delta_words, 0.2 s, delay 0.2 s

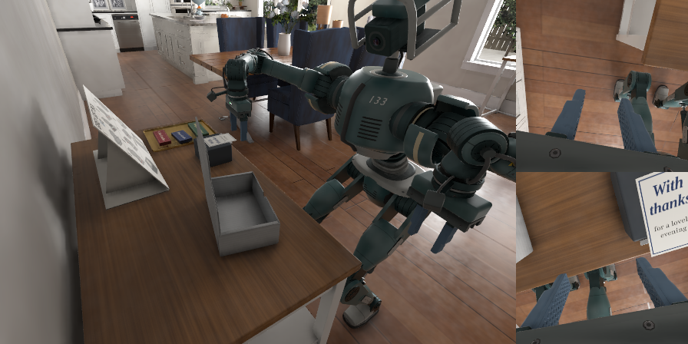R -61 404 867, 0 100 0, -43 0 90, 80. L 334 390 370, -1 100 0, -44 0 90, 41. Base. Camera 551, 1 55 84, 100 -2 0

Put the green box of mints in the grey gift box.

R right 0 L right 0 B514436557
